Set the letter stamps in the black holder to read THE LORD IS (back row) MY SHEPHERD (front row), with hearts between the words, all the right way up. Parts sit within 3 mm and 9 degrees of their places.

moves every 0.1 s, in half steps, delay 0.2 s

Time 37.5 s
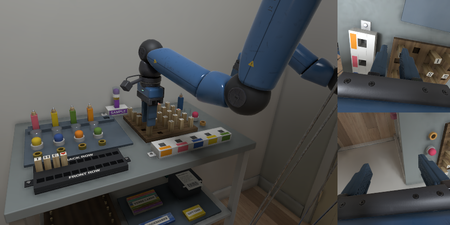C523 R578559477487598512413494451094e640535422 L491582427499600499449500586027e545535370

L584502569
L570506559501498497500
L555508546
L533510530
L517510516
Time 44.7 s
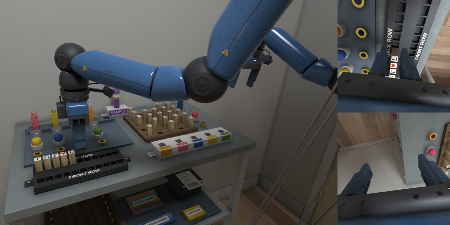C523 R578559477487598512413494451094e640535422 L446583390500600500539500408027e523529368

L584500583500596500500
L583500581500598500500
L582500582499598498500
L583502581499598498500
L582500582502600499500
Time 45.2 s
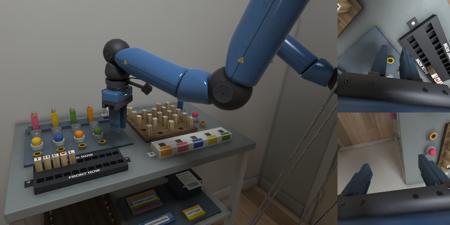C523 R578559477487598512413494451094e640535422 L468582412499600500459499409027e537533371

L583500581502598499500
L583500581500598500500
L583500581499598498500
L582500582499598498500
L581500580502598499500
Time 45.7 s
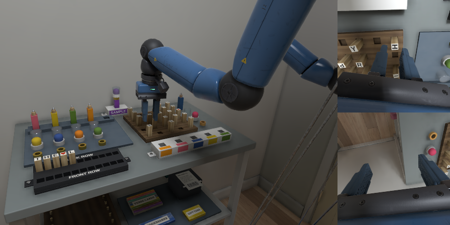C523 R578559477487598512413494451094e640535422 L493582437499600500401499489027e544533376

L577500578502598499500
L573502573500596500500
L563504562500588500500
L548506547501576497500
L530510528501554497500
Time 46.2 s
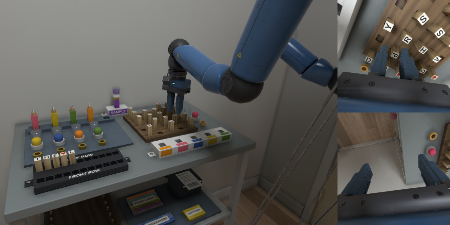C523 R578559477487598512413494451094e640535422 L513583456499600499425500566027e546532384

L514510515500532500500
L505506506500514500500
hold
hold
hold
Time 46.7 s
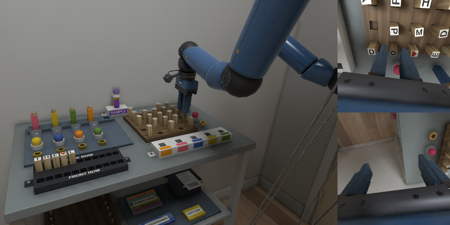C523 R578559477487598512413494451094e640535422 L520585464500600499462500592027e547530389

L499508498
L499518498
L500528500
L500530500
L500524500
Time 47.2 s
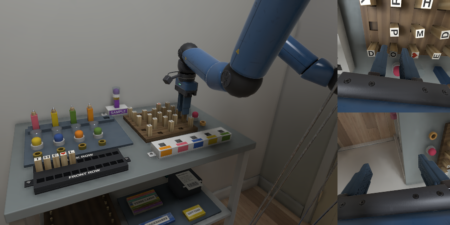C523 R578559477487598512413494451094e640535422 L520587464500600499461500592027e547530389

L500514500500500500473
L500506500
hold
hold
L500498500
